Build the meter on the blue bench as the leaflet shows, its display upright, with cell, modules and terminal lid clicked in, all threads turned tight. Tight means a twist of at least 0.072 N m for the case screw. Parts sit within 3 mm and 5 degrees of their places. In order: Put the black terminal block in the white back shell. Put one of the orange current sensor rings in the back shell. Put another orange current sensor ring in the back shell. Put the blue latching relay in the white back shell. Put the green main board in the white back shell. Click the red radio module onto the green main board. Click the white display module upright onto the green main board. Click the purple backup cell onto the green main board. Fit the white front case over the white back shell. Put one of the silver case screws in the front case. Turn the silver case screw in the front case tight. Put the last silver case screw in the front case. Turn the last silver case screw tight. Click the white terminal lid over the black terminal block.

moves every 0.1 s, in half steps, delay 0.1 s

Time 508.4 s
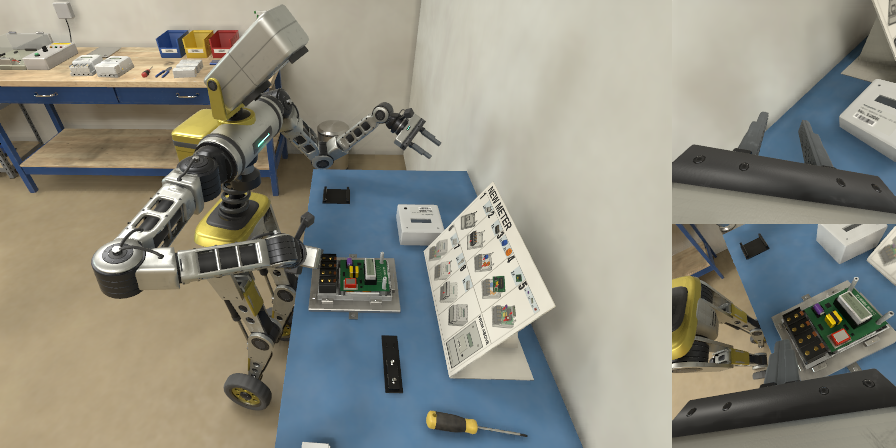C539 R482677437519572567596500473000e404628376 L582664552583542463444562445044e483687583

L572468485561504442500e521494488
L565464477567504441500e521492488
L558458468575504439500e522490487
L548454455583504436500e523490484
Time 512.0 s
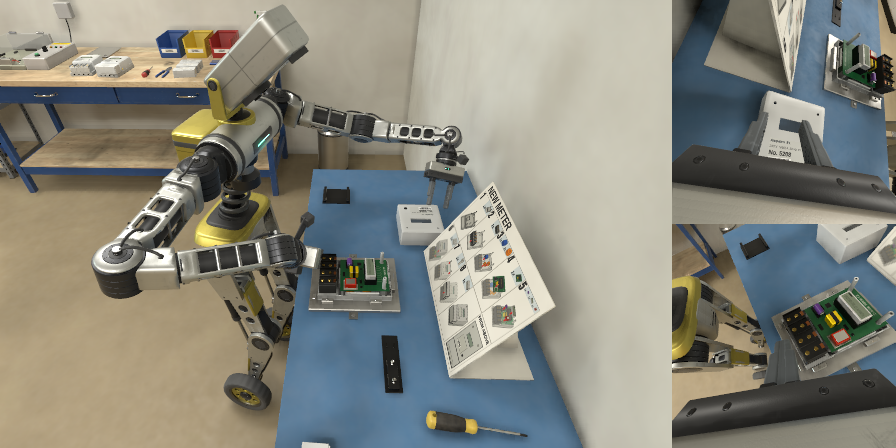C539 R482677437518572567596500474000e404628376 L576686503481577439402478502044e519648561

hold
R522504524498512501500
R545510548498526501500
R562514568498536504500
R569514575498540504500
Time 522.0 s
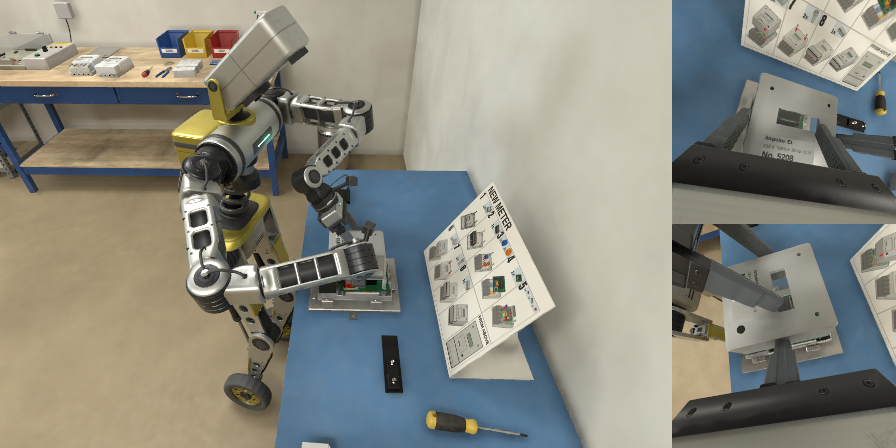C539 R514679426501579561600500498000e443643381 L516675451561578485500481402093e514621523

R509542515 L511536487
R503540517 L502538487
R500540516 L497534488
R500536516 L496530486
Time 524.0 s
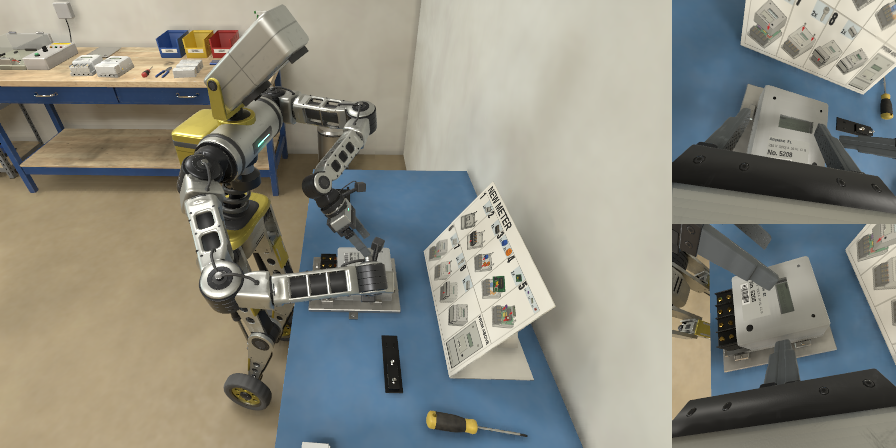C539 R518687423501578562600500499000e446646383 L520681454561577482498478402090e516623528

R500500500
hold
R502502496497500499533 L503500505500502500500
R511510472486500499500 L515498526502506499500
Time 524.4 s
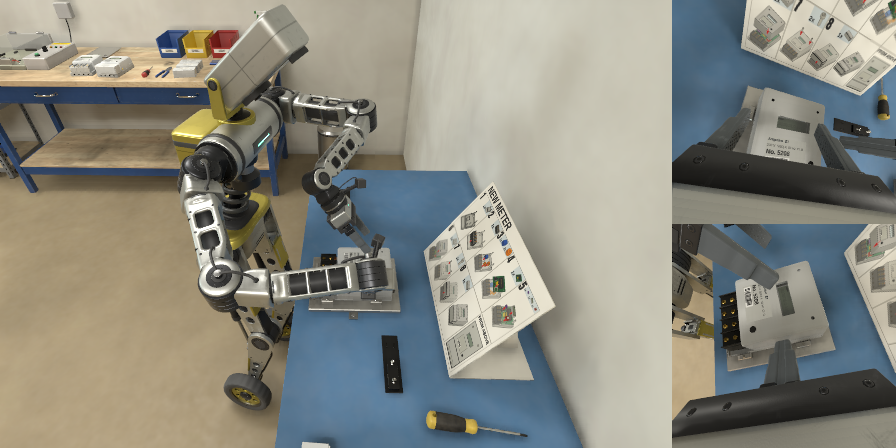C539 R518685423501578562600500499000e446645383 L520679454561577482498478402090e516623528

R524520446474500499500 L530494550502510496500
R535530423463500501500 L541492569503514493500
R539534409456498501500 L545490578503516493500
R541534401453498500500 L549490585505518492500
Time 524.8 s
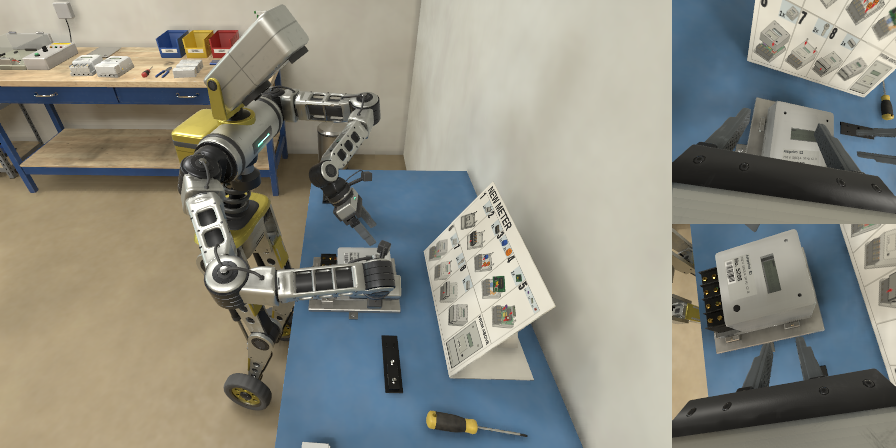C539 R523689413501588548600500499033e450643384 L526678463562576479491480402090e520621539

R540534399452500501500 L550490587505518492500e506478615
R537532406453500500500 L550490587503518493500e496478617
R534528417460498499500 L550490587503518493500e486484620
R526520438469500500500 L550490587505518492500e477490617
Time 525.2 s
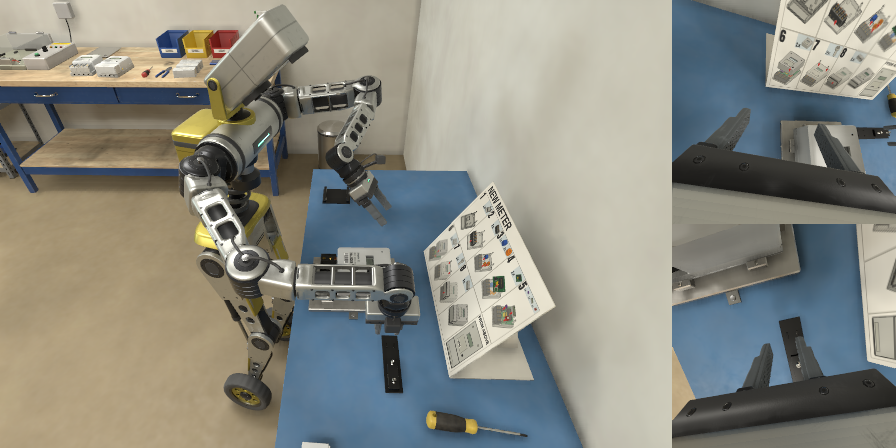C539 R531697392500599517600500500033e459641389 L536676481563573472477483404090e521617563

R518512461478500499500 L550490587504518491500e466494611
R508506479 L550488587504518491500
R504502491 L548488588505518492500
R502500496497500499500 L550490587503518493500
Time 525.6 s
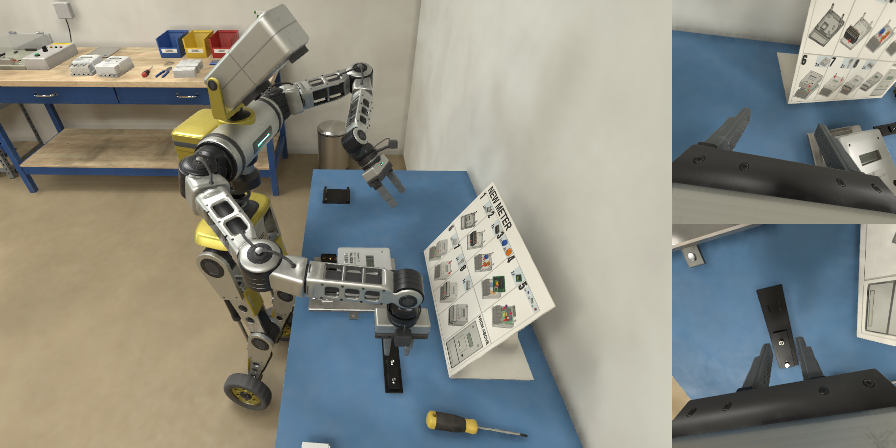C539 R535700383500600501600500500033e463640392 L547674500563570466463488408090e514615588

L550490587503518493500e440502583
L550490587505518492500e437500578
L549488585505518492500e440504564
L549490585505518492500e444510555
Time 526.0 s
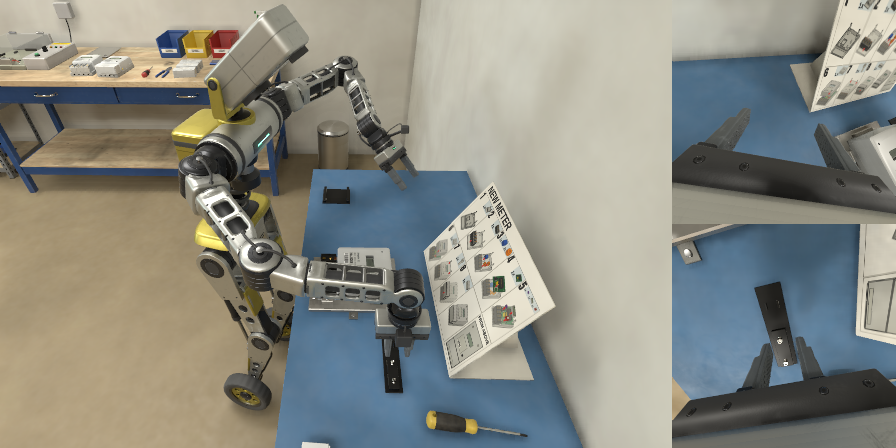C539 R535700382500600500600500500033e464640392 L557672519561568459450493414090e501616607

L549490585504518491500
L544492576502516492500
L536492564503514493500
L525494546502510496500
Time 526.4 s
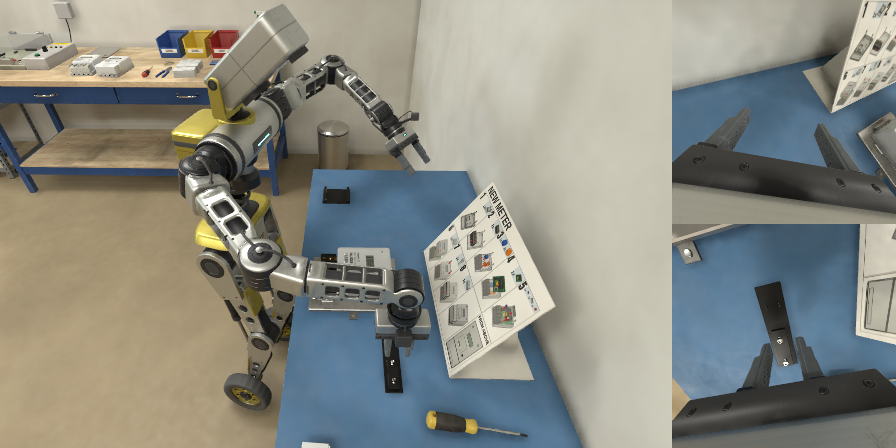C539 R535700382500600500600500500033e464640392 L567670536559565453439497420090e490618617

L514496527503506498500
L507498512
hold
L501500502500500500500
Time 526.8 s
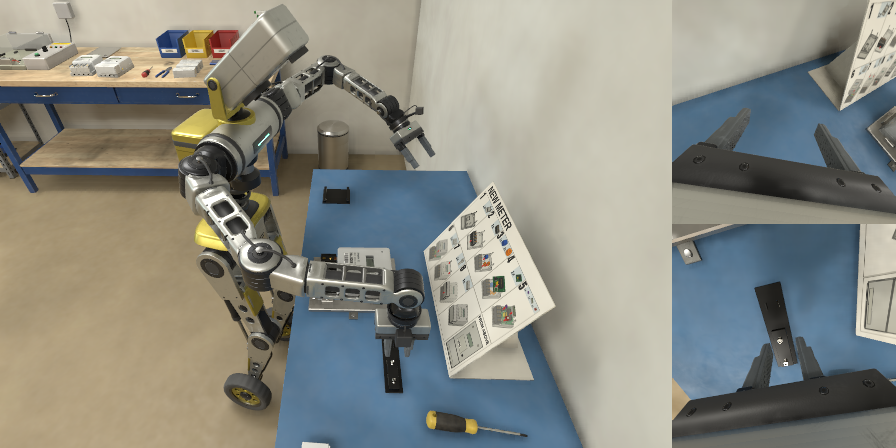C539 R535700382500600500600500500033e464640392 L571669543558565451435500424090e488619619

L501500502
hold
hold
R493518497
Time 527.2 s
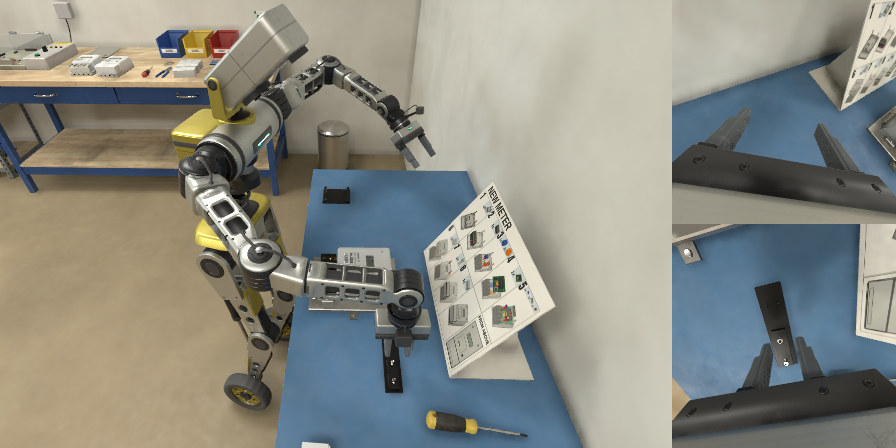C539 R535700382500600500600500500033e464640392 L571669543558565451435500424090e488619619

R488534496
R488538496
R495528496
R497516499
